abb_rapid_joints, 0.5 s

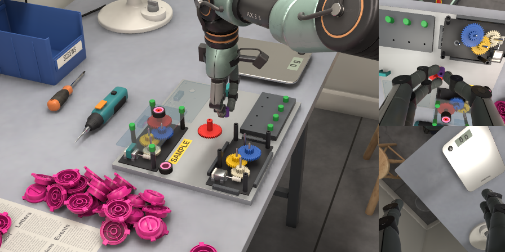R joints 57 -20 19 -11 -78 -70, 621 -18 216, 0 0 -100, 0 100 0, 126, tips 0 -75 146, 12 74 147, -12 74 147. L joints -14 26 95 29 -78 -51, 350 370 91, 4 -5 -100, -60 80 -7, 1, tips 0 10 145, 12 -12 147, -12 -6 146. Torso joints 889. Base. Camera -415 923 735, 69 -43 -59, -55 -83 -4
T_ROB_R: MoveAbsJ [56.8,-20.4,18.7,-11.3,-77.5,-70.2], vmax, fine, tool0;
T_ROB_R: g_MoveTo 126.1;
T_ROB_R: Set_thumb [0.0,-74.9,145.6];
T_ROB_R: Set_index [11.5,73.6,146.7];
T_ROB_R: Set_middle [-11.5,73.6,146.7];
T_ROB_L: MoveAbsJ [-13.9,26.3,95.3,28.5,-78.1,-51.3], vmax, fine, tool0;
T_ROB_L: g_MoveTo 1.4;
T_ROB_L: Set_thumb [0.0,9.6,145.4];
T_ROB_L: Set_index [11.5,-11.5,147.0];
T_ROB_L: Set_middle [-11.5,-6.2,145.7];
Set_torso [889.4];
Set_base [0.0,0.0,0.0];

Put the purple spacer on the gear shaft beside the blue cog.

T_ROB_R: MoveAbsJ [57.2,-20.3,17.9,-11.2,-77.1,-70.1], vmax, fine, tool0;
T_ROB_L: MoveAbsJ [-21.7,28.0,100.2,30.1,-76.1,-76.2], vmax, fine, tool0;
T_ROB_L: g_MoveTo 0.0;
T_ROB_L: Set_thumb [0.0,6.9,144.4];
T_ROB_L: Set_index [11.5,-7.7,145.8];
T_ROB_L: Set_middle [-11.5,-7.0,145.4];
Set_base [0.1,0.0,0.0];
